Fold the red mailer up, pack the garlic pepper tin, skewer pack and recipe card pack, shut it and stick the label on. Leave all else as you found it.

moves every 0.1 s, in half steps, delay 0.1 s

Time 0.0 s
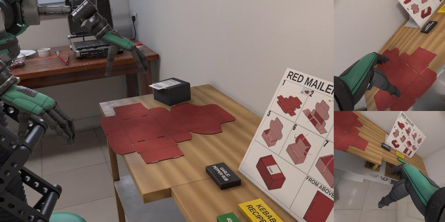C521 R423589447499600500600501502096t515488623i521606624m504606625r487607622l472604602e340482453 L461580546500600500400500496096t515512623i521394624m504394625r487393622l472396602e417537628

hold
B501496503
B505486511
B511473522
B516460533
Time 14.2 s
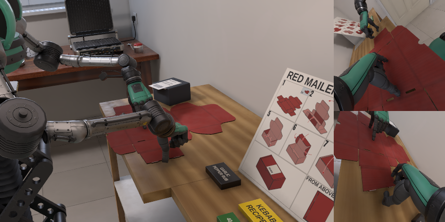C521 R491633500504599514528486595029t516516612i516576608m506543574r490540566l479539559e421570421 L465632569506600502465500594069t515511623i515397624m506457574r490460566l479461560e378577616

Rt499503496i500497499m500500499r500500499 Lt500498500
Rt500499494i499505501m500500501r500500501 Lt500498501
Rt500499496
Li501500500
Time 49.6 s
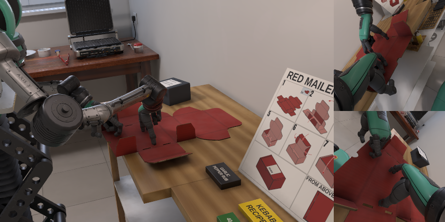C521 R474633536506600503470499595096t516491623i524603625m506605625r490540566l478539559e432578447 L439637545511599498404511524029t516484607i516422608m506456574r490460566l478461560e337591594

hold
Rm501497501
Rm501496501
L503502501
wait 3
Rt502504501i499501500m501496502 L511500504i500499500
L520498506
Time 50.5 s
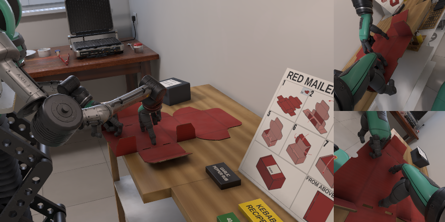C521 R474633536506600503470499595096t515490623i524603625m506605625r490540566l478539559e432578447 L440637545511599497404512524029t516484607i516423607m506456574r490460566l478461560e337592594

Rm501495502 L520498506
L515498504
L512498506
hold
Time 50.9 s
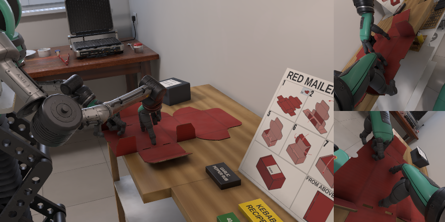C521 R474633536506600503470499595096t515491623i523604625m506605625r490540566l478539559e432578447 L442636546511599497404511524032t518486608i516422607m506456574r490460566l478461560e339592594

L509496505t497498499
Rm501494501 L508492503t497497499
L511488504t496497498
L511484504
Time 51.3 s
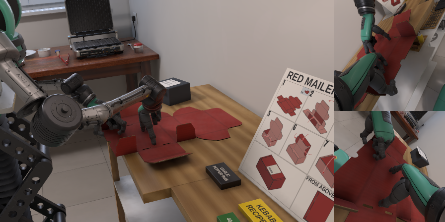C521 R474633536506600503470499595096t515490623i523604625m506604625r490540566l478539559e432578447 L442635546511599498404511524032t518486608i516422607m506456574r490460566l478461560e340592594

Ri501499500 L512482503t496496498
L512480503t496496498
Rm503494502 L515478504
L516476506
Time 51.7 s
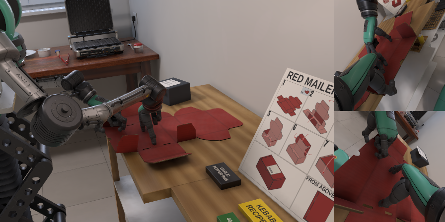C521 R474633536506600503471499596096t515490623i524603625m505604625r490540566l478539559e432578447 L443632547511599498404511524031t516485608i516422607m506456574r490460566l478461560e341592594

L518474505t497496497
L518474505
Rm504495501 L520474506
L526474508t497496497
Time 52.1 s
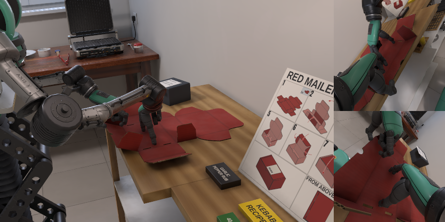C521 R475633536506600503471499596096t515490623i524603625m505604625r490540566l478539559e432578446 L445627548511599498404511524030t516484607i516422607m506456574r490460566l478461560e343592595

L528474507t497496497
L528476509
L531480509
Rm504496501 L535482512
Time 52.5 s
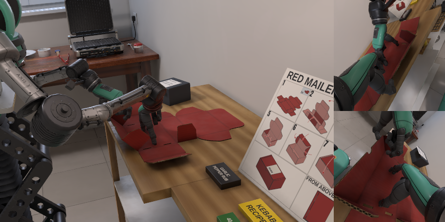C521 R475633536507600503471499596096t515490623i524603625m506603625r490540566l478539559e432578446 L449622549511599498404511524028t515482606i516422607m506456574r490460566l478461560e348593595

L537484513t499498498
L539488512t499499499
Rt503503500 L539492512t499501499
L537494513
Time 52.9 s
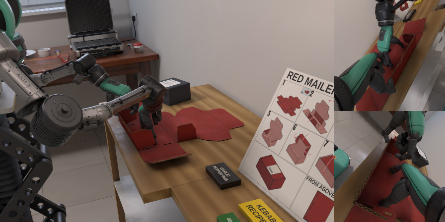C521 R475633536506600503471499596096t515491623i524603625m507603625r490540566l478539559e432578446 L456620552511599498404511524027t515481606i516422607m506456574r490460566l478461560e354593596

Rt503503501m503496502 L525496510t500502499
Lt500502499
Rt503503501m502496502 L504498503t500502500
hold
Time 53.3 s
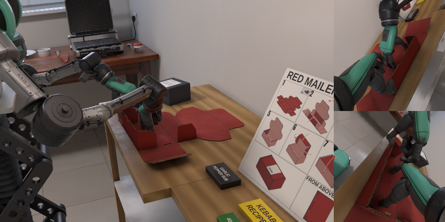C521 R475633536506600504471498596096t515490623i524603625m507603626r490540566l478539559e432578446 L459619553511599497404511524029t516483606i516422607m506456574r490460566l478461560e356593596

Lt499502499
Rm502497501 L503498501t499501499
L492488497t499501499
L479476499
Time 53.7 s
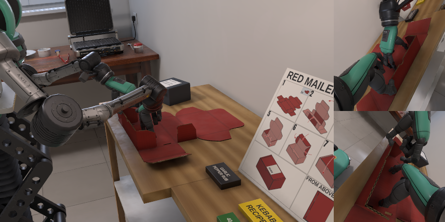C521 R475633536506600503471499596096t516491623i524603625m507603625r490540566l478539559e432578446 L458618552511599498404511524030t516484607i516422607m506456574r490460566l478461560e356593596

Rm501497501 L475470532499510498500
L480474569499522498500t500501500
Rm501497501 L500486589499530498500
L522500587499530498500t501500500
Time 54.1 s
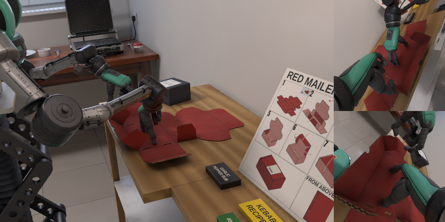C521 R475633536506600503470499595096t515491623i524603625m507603625r490540566l478539559e432578446 L455613563512599496408513536030t515484607i516422607m506456574r490460566l478461560e352587607

L546516578499528498500
Rm501498501 L563528572499526498500
L574536567498524501500
L575538564498522501500
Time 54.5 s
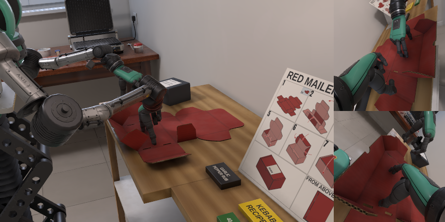C521 R474633536506600503470499595096t516491623i524603625m507603625r490540566l478539559e432578446 L466618579512599493416513553030t516484607i516422607m506456574r490460566l478461560e361581616

L577542554500514500500
L579548544
L577556536503502501500
L573558532504500503500
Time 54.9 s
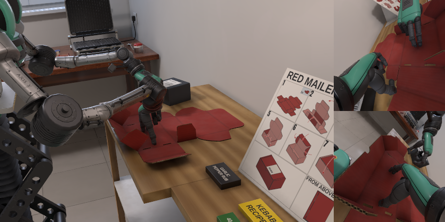C521 R474633536506600503470499595096t516491623i524603625m507603625r490540566l478539559e432578446 L482628589510599492420513558030t516484607i516422607m506456574r490460566l478461560e376580613

L548554517
L521544503
Rm501498502 L503528496
hold
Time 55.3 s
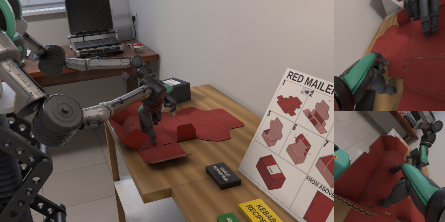C521 R475633536506600503470499595096t516491623i524603625m507603625r490540566l478539559e432578447 L488636591509599493420512558030t516484607i516422607m506456574r490460566l478461560e383579608

Rm500499502
Lt500501500
hold
L499506498
Rm501499501 L500506491
L503506483
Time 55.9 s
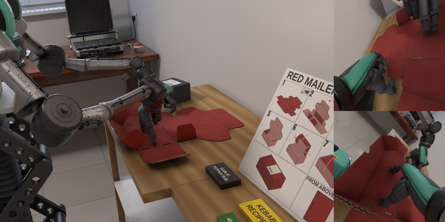C521 R474632536506600504470498595096t515491623i524603625m506604626r490540566l478539559e432578446 L488636591510599494420511558030t515484607i516422607m506456574r490460566l478461560e383580608

L503504483
L503504488t501501500
Rm501499500 Lt502500500
L502502490t503500500
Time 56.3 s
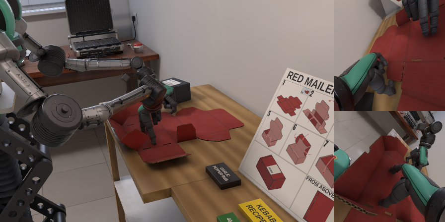C521 R474632536506600503470498595096t516491623i524603625m506603626r490540566l478539559e432578446 L488636589510599494420511558031t514485607i516422607m506456574r490460566l478461560e384580608

L503500492t504499500
L503496492
Rm501500501 L502492490
L501488488t504498499
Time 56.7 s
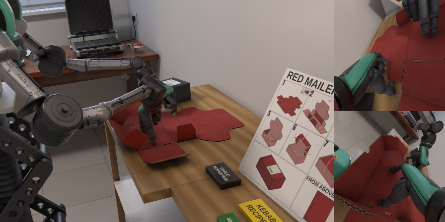C521 R474633536506600503470499595096t516491623i524603625m506603625r490540566l478539559e432578447 L488635589510599494420511558032t514486608i516422607m506456574r490460566l478461560e384580608

L501486488
L503486488t505497498
L502484486
Rm500500502 L503484483t506497498
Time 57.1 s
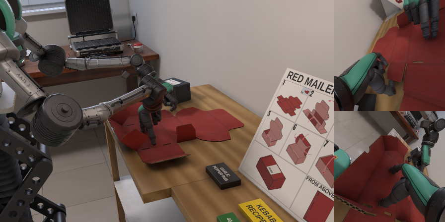C521 R474633536506600503470499595096t517490623i524603625m507603625r490540566l478539559e432578446 L488632588510599494420511559031t514485608i516422607m506456574r490460566l478461560e383579609

Rm500501502 L504484480
L506484480
L505484478
Rm500503501 L506488475
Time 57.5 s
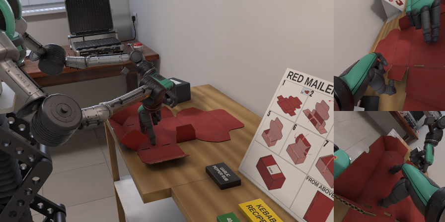C521 R474632536506600503470498595096t518490623i524603625m507602626r490540566l478539559e432578446 L489628587510599494420511559029t516483607i516422607m506456574r490460566l478461560e384579609

Rt500504501 L504496480t505499499
hold
Rm499504501 Lt505500499
Rt499504501
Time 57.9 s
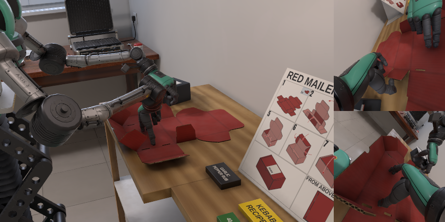C521 R474632536506600503470498595096t517490623i524603625m507602626r490540566l478539559e432578446 L490626585510599494420511559028t516482606i516422607m506456574r490460566l478461560e385578609

Lt505501500
Rm500505500 L500512491498500501500
L495520509496502495500t504502500
L491530527491502491500
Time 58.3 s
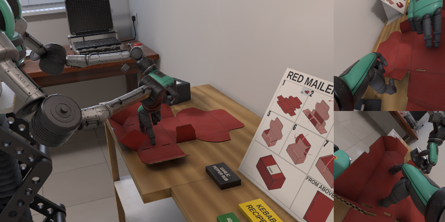C521 R474632536506600503470498595096t517491623i524603625m506602626r490540566l478539559e432578446 L490626585510599494420512559029t517483606i516422607m506456574r490460566l478461560e384579609

Rm500505500 L490546529490502489500
Rt499503500m500505500 L495552518493500490500t501501500
L503538492494500492500t497501500
Rt498503500 L511514472495500494500t496500500
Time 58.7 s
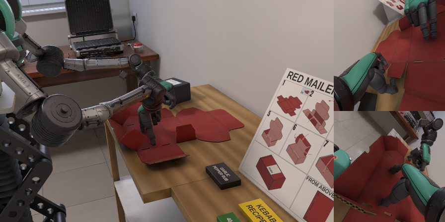C521 R474633536506600503470499596096t517491623i524603625m506603625r490540566l478539559e432578446 L488635589517598488422521559030t520484607i516422607m506456574r490460566l478461560e381581608

L516480459499500498500
Rm500505500 L517458452504500505500t498500500
L522452439511500515500
Rm500505501 L524470426516500524500
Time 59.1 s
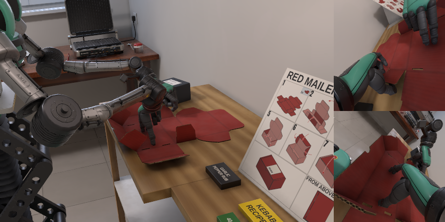C521 R474633535506600503470499596096t517491623i524603625m506603625r490540566l478539559e432578446 L491629580516598488422520559030t516484607i516422607m506456574r490460566l478461560e385580606

L529498422514500520500
L527522427
L520540444
L513542467
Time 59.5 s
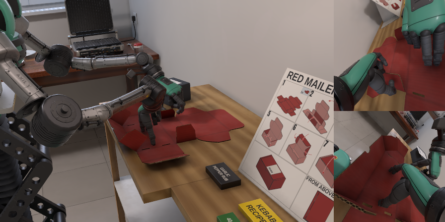C521 R474632535506600503470499596096t517491623i524603625m506603626r490540566l478539559e432578446 L496630565506600496421507561030t515484607i516422607m506456574r490460566l478461560e394579598

Rt497503500 L504508498
Rm500506500 L494466525t501498499i500502500
Rt497503501 L484448554500500500500t501492499i501508500
L480458569501504502500t501488500i501512500
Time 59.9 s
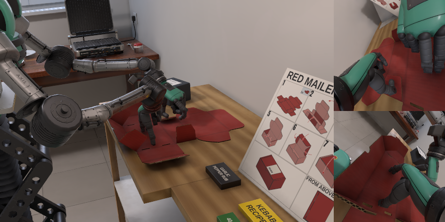C521 R474632535506600503470499596096t517492622i524603625m506604625r490540566l478539559e432578446 L495628566506600496421507560028t516483606i516423608m506456574r490460566l478461560e392579601

L488478559504518500500t501492500i501506500
Rt497503500 L498494532505530497500t500498499i500502499m500500499r500500499l501500499
L503502516507536497500t500506500i500501500m500501500l501500500
Rt496503500 L503506512508538498500t500501500i500504500m500500501
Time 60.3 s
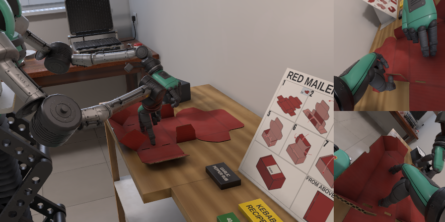C521 R474633536506600503471499596096t517491623i524603625m506603625r490540566l478539559e432578446 L493624576507600498430506571016t517474606i517431607m506456574r490460566l479461560e393576605

L504504513508540498500t500498501m500500501
L502504514507540497500
L502504514507538497500t501496500i500501500
L503506512507536497500t501494498i501506498m500500498r500500499l500500499
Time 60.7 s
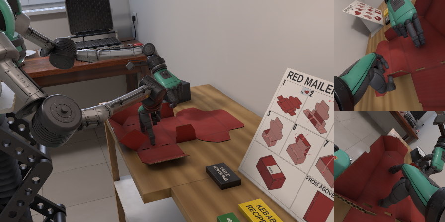C521 R474633535506600503471499596096t517491623i524603625m506604625r490540566l478539559e432578446 L493625578509600502453503588013t517474607i517434608m506457575r490460566l479461560e398571604

L504504509506524499500t500500499i500501500m500500499r500500501l499500500
L503502505503510501500t500499499i500502499r500500501l500500499
Rt496503500 Lt500501501i500497501m500500501l500500501
Ll501500500
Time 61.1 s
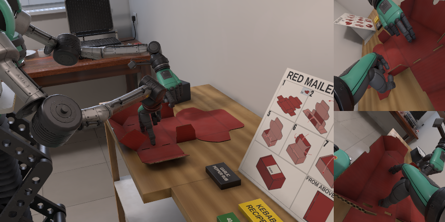C521 R474633535506600503471499596096t516491623i524603625m506604625r490540566l478539559e432578446 L493625580510599504466500594010t517471606i518437607m506457573r490460566l478461559e401569603

Rt495503500
hold
L503502501
L502502499t500498500i500502500
Lt500495500i500505500
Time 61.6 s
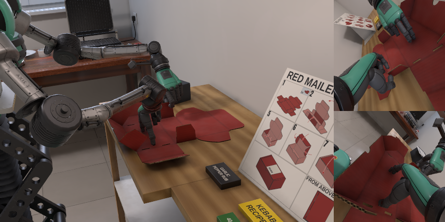C521 R474633535506600503471499596096t516492622i524603625m506604625r490540566l478539559e432578446 L493625579510599504466500594010t517471607i518435608m506457574r490460566l479461559e401569603

hold
Li500505500
Lt500498500i500505500
Rt495503500 Li501505500
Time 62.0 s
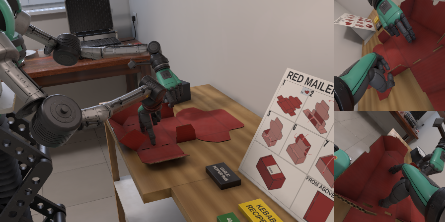C521 R474633535506600503471499596096t516492622i524603625m506604625r490540566l478539559e432578446 L493625579510599504466500594003t517466607i518441608m506457574r490460566l479461559e401569603

Rm501505499 Lt500498500i501505500
Lt500497500i501505500
Lt500497500i500505500
R498520501 Lt500497500
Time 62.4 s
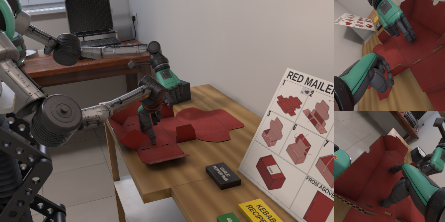C521 R474633536506600502471500596096t514492622i524603625m506605624r490540566l478539559e432578446 L493625579510599504466500594000t517464607i519447608m506457574r490460566l479461559e401569603

Lt500500499i500501500
Rt497503501i499501500m500503501 L489492496t501498498i501503498m500500499r500500499
L474484492t501493495i502508495m500500497r500500497l500500498
L462482490501500497500t501489494i502511493
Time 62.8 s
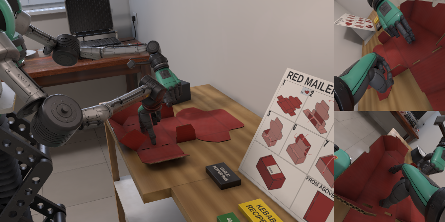C521 R474633536506600502471499596096t514492623i524604625m507605625r490540566l478539559e432578446 L491623579510599504466500594000t518463606i520448608m506457573r490460565l479461559e398571605

Rt498503500m500503501 L456486488501500493500m500500497r500500497l501500497
L454490487506500484500t501489495i500511493m500500497r500500497
Rt499502500i500499500m498502501 L456494486508500474500t503489494m500500497r500500497l501500498
Rm497500501 L457500485509500469500i502512492m500500497r500500497l500500498
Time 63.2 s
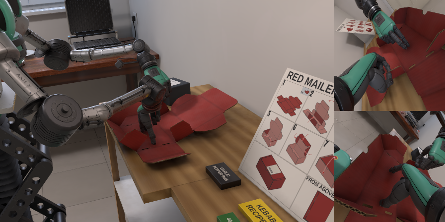C521 R474633536506600502470499595096t514493622i523604625m509607625r490540566l478539559e432578446 L482620576522597508465500594000t516462606i520449608m506457569r490460562l479461556e385576611

Rt500502500m497498501 L457508485510502466500m500500497r500500497l500500498
Rt500502501m496498502 L457518485510502466500
Rm496497502 L457524485510500466500m500500497r500499497l500499498
Rt501502501m496496502 L459534489510500466500
